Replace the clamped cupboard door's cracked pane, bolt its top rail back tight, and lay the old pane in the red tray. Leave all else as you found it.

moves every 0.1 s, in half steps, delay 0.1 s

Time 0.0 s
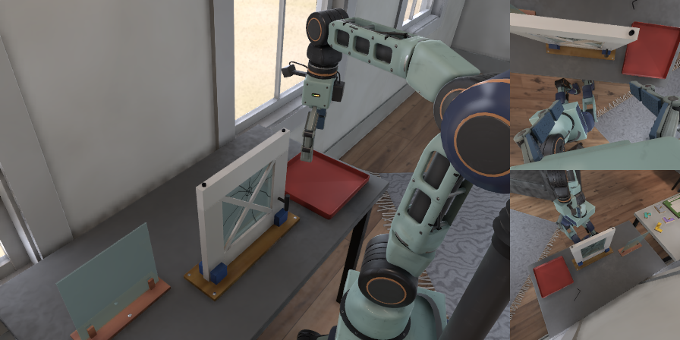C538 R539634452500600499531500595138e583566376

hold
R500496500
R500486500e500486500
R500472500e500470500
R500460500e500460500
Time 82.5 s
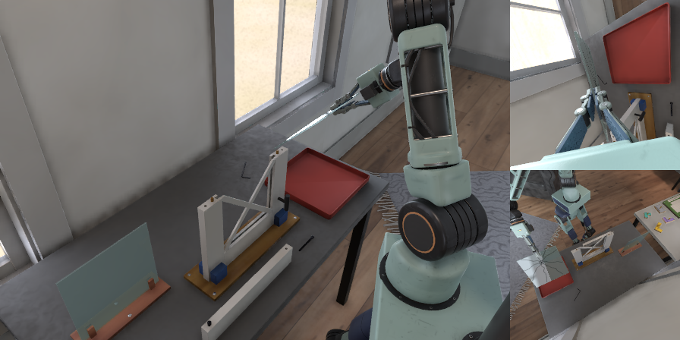C538 R566650517447571547554571455003e569547423

R511594512506498511500
R511594512506498509500
R511594512506500509500
R510590510506500511500
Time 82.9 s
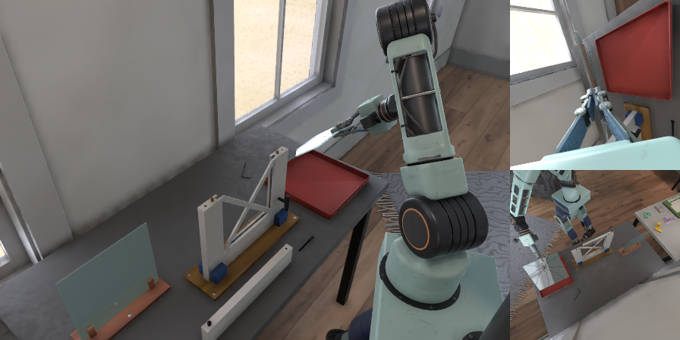C538 R569672520444566549551575458003e572561439

R510578508506498509500
R508564509506498509500
R501538506
R500520502505500505500
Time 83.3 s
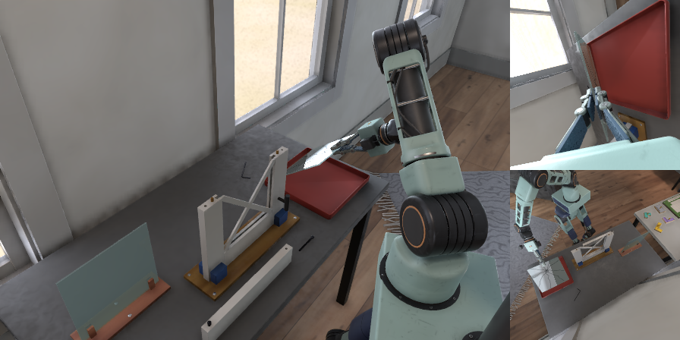C538 R571688522441563550548578460003e576574449

R500504498
R499498496503500505500
hold
hold
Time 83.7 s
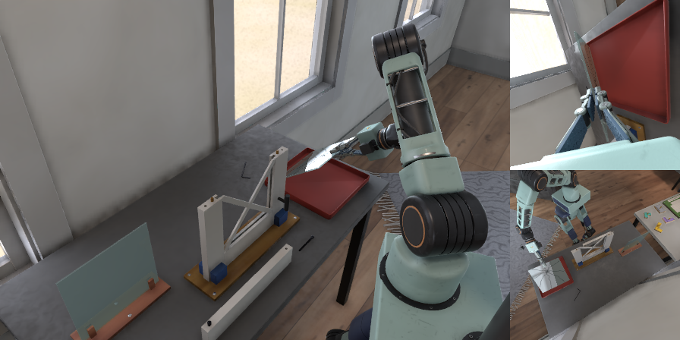C538 R571689522441562551548578460003e576575450

hold
R500494498505500505500
R500496500506500507500e499508504
R496498501
R493498504
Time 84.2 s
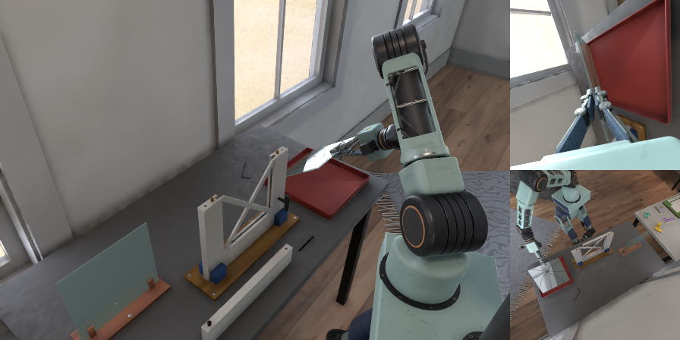C538 R571689522440561551547579461003e575576450

R493496506
R493498504
R491500504
R491500504
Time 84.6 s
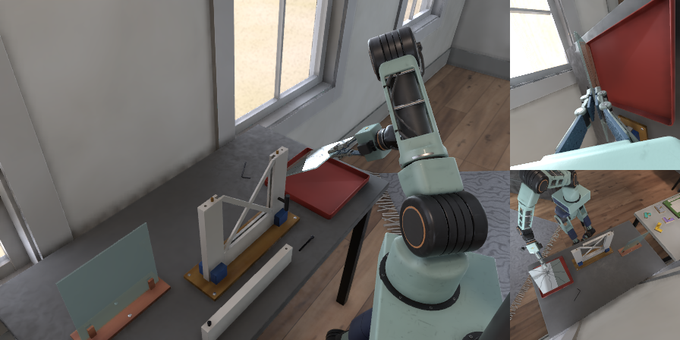C538 R569690524440561551547579461003e574577451

R495500503
R497502503503498505500
R496504501
R496506501
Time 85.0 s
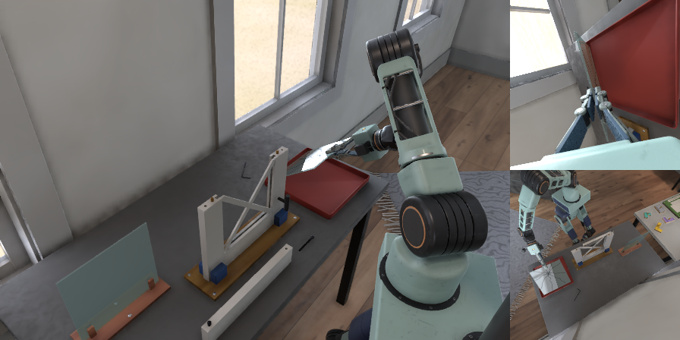C538 R568692525439561551547579461003e574579452

R497504503505500503500
R497502503
R497504503
R498506500
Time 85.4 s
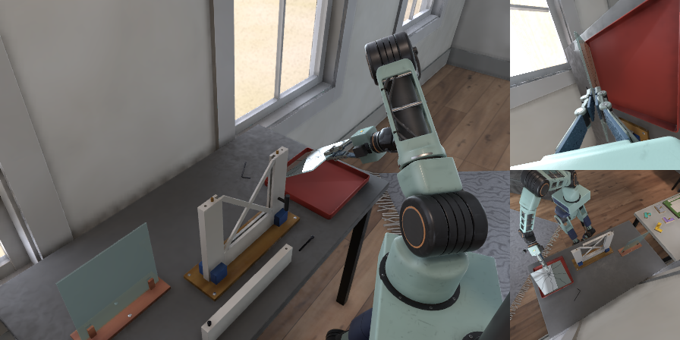C538 R567694525439561551547579461003e574580452

R500506498
R502506498
R502506500
R502494498503500503500
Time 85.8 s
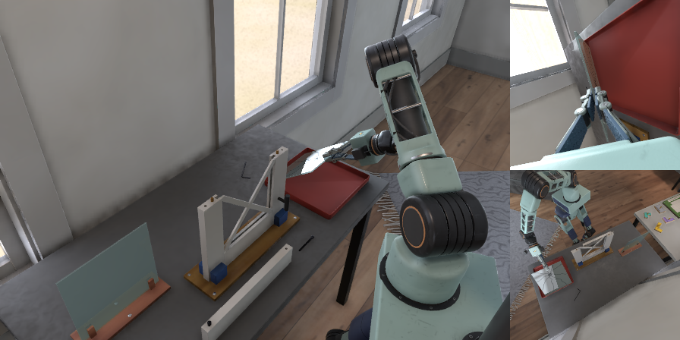C538 R567696526438560551546580462003e575583454

R502492498
hold
R500494500504500501500
hold
